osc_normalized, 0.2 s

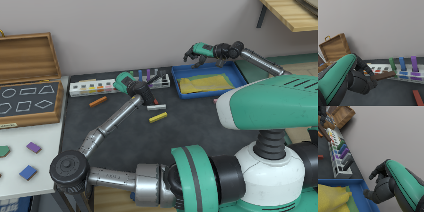R 724 29 904, 31 36 -88, 56 68 48, 17, tips 15 24 124, 15 69 126, 6 43 74, -10 40 66, -21 39 59. L 612 321 903, 51 -1 -86, -71 -56 -42, 3, tips 15 -33 124, 16 -58 126, 7 -45 65, -10 -42 58, -22 -41 52. Base. Camera -183 343 1593, 69 -13 -72, -18 -98 1

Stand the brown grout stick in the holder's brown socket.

[0.000, 0.000, 0.000, 0.000, 0.000, 0.000, 0.65, 0.000, 0.000, 0.000, 0.000, 0.000, 0.000, 0.000, 0.000, 0.000, 0.000, 0.000, 0.000, 0.000, 0.000, 0.000, 0.031, 0.001, 0.034, 0.116, 0.028, -0.194, 1.00, 0.000, 0.000, 0.000, 0.000, 0.000, 0.000, 0.000, 0.000, 0.000, 0.000, 0.000, 0.000, 0.000, 0.000, 0.000, 0.000, 0.000, 0.000]
